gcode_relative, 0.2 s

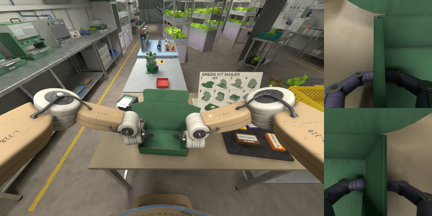R 452 -132 23, 58 -4 -82, -7 -100 0, 25, tips 0 -27 130, 0 14 129. L 467 112 10, 55 -1 -83, -4 -100 -1, 4, tips 0 13 130, 0 -7 131. Base. Head 0 44. Camera 100 1 596, 72 0 -70, 0 -100 0

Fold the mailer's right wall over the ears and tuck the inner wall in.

T1 G91 G1 X0.1 Y-2.3 Z-4.4 A-1.3 B0.0 C-1.0 S0.0
T1 M100 (thumb) 0.0 4.2 -2.1
T1 M100 (index) 0.0 -4.7 -4.4
T2 G91 G1 X0.0 Y0.0 Z0.0 A0.0 B0.0 C0.0 S0.0
